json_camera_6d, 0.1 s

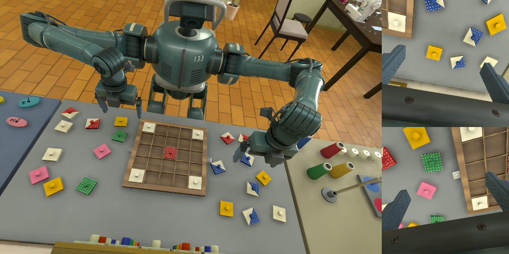R -241 -54 633, -15 55 82, 98 16 7, 110. L 195 103 546, -16 56 81, 98 15 9, 110. Base. Camera 704, 16 -56 -81
{"right": {"position": [-0.241, -0.054, 0.633], "rotation": [0.096, -0.822, 0.561, 0.984, 0.164, 0.072], "gripper": 0.110}, "left": {"position": [0.195, 0.103, 0.546], "rotation": [0.071, -0.813, 0.578, 0.985, 0.150, 0.090], "gripper": 0.110}, "base": [0.000, 0.000, 0.000]}

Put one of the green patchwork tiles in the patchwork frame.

{"right": {"position": [-0.266, -0.029, 0.666], "rotation": [0.129, -0.811, 0.570, 0.980, 0.194, 0.054], "gripper": 0.110}, "left": {"position": [0.195, 0.103, 0.546], "rotation": [0.070, -0.813, 0.578, 0.985, 0.149, 0.090], "gripper": 0.110}, "base": [0.000, 0.000, 0.000]}
